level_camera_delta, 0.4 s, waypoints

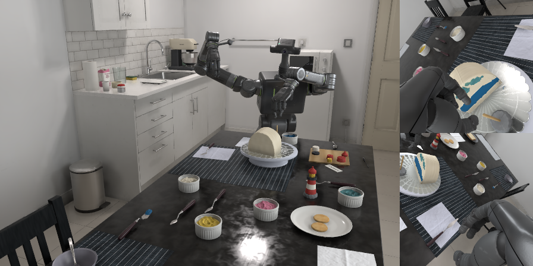R 88 270 1999, 0 100 0, 3 0 -100, 27, tips 15 26 125, 24 68 125, 6 68 125, -10 40 66, -21 39 59. L 383 439 1718, 0 100 0, 78 0 63, 9, tips 15 -30 124, 15 -64 126, 6 -43 74, -10 -40 66, -21 -39 59. Base. Camera 664, 0 29 96, 100 2 0

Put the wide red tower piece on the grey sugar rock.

R500500500500500500501t500499500i500500500m500499500r500500499l500500499 L500500500500500500560t500537501i505462500m498463549r500500500l500500500 B500500500
